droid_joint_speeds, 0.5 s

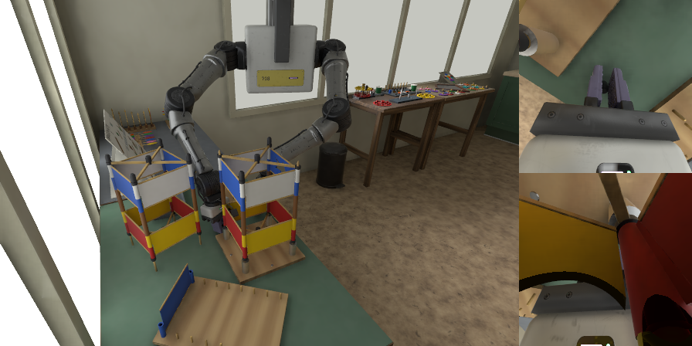R joints 70 31 -113 61 94 -46 -20, 602 -266 18, 8 11 -99, 78 -63 0, 13. L joints 64 -4 -111 65 49 -47 58, 520 -134 24, 35 -24 -91, -56 -83 0, 13. Torso joints 403. Camera 1408 -171 676, -87 5 -48, 6 100 -1

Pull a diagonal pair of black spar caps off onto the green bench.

[0.00, -0.01, 0.01, -0.02, 0.01, -0.01, -0.02, 0.66, 0.00, 0.00, 0.00, -0.01, 0.01, 0.01, -0.01, 0.66, 0.000]
